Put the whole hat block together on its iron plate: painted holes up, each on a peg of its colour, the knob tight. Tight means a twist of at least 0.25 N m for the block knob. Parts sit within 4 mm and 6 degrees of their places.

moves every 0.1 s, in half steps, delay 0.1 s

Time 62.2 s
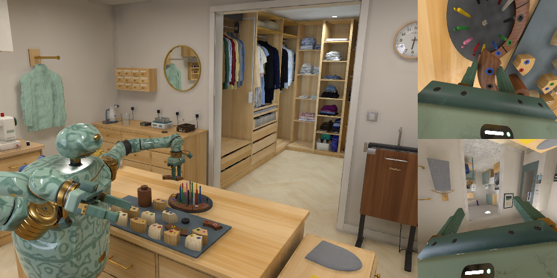C513 R446595442596528491502523597110e325575435 L456668696500600500450500413042e385617679

B495503494
hold
hold
hold
hold
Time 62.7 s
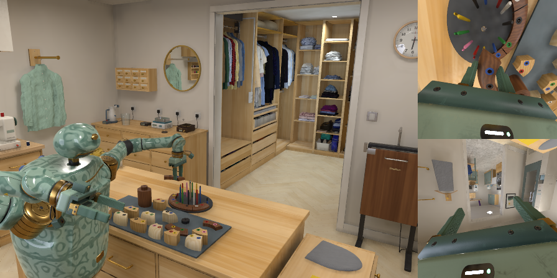C513 R443595442595528490504522597110e319575438 L458668696500600500449500414042e387617681

hold
hold
L517482494500514500500
L535466490500530500500
L560468483500548500500
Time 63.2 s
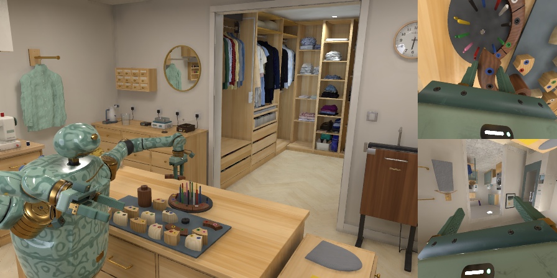C513 R443595442595528490504522597110e319575438 L460665695500600500442500418042e388617680

L581480477500564500500
L592494474502572500500
L593504474502576500500
L593512474502576500500
L593520474500576500500
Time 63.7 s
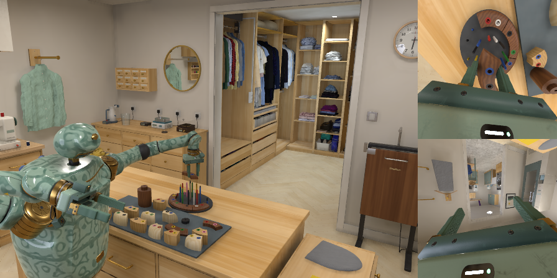C513 R443595442595528490504522597110e319575438 L482663688499600500405499468042e410622676

L585532475500570498500
L573542480502558498500e563498459
L548542489502538498500e542500471
L525536497502520498500
L508524501502508498500
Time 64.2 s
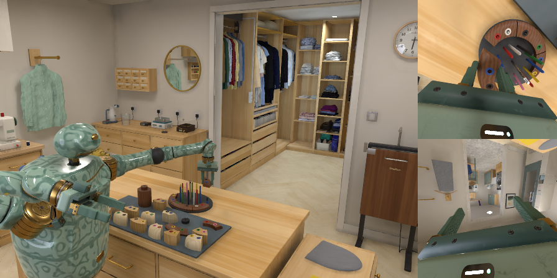C513 R443595442595528490504522597110e319575438 L501673683499600500402499519041e431624665

L502506500
hold
hold
L500516498
L503536494
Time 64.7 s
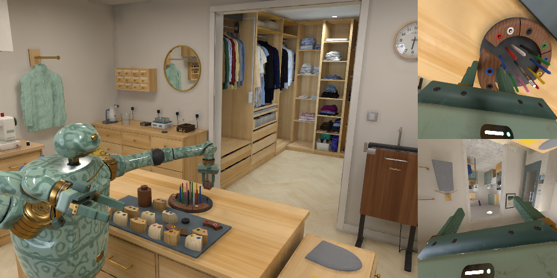C513 R443595442595528490504522597110e319575438 L501675683500600500402499521041e432625664

L503552494498502500500
L500558498
L500554500500500498500
L500546500
L498532500
